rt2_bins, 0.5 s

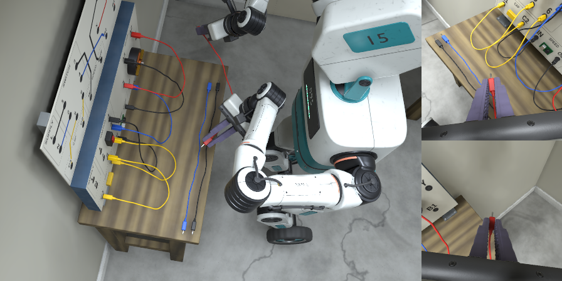R 424 -306 198, 46 -41 -79, -82 -54 -20, 12. L 403 48 155, 57 18 -80, 67 -67 32, 12. Camera 503 537 1464, -7 -35 -93, -100 1 7

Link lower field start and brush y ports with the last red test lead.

0 147 126 139 132 122 161 255 129 38 121 107 109 63 255
